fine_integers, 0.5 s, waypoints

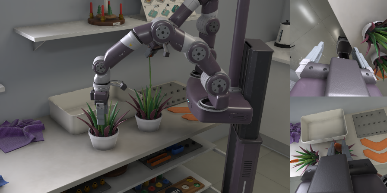R 341 -220 430, 41 -54 -73, -77 -64 4, 21. L 524 238 283, 0 0 -100, 0 -100 0, 94. Base. Camera 322 1527 922, 2 -92 -39, -100 -3 2
34102,-21981,42986,23973,-10972,9188,2128,52353,23768,28330,-31406,1,32,9400,0,0,0

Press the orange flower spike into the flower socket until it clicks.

33284,-20721,31107,23865,-11224,9922,18,52363,23777,28318,-31411,1,50,9400,2,14,0
